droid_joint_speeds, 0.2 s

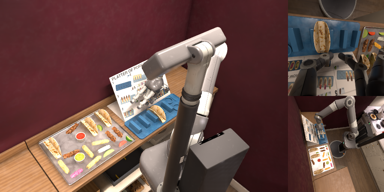R joints 54 41 43 106 -33 60 -124, 538 -115 1015, -6 26 -96, -22 94 27, 13, tips 0 -20 176, 30 125 157, 0 17 178, -30 125 157. Torso joints 862. Base. Camera -422 524 2083, 63 -39 -67, -48 -87 5

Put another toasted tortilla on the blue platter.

[-0.52, -0.10, 0.07, 0.16, -0.11, -0.27, 0.82, 0.91, 0.000, 0.000, 0.000, 0.000, 0.000, 0.000, 0.000, 0.000, 0.000, 0.000, 0.000, 0.000, 0.004, 0.000, 0.000, 0.00]
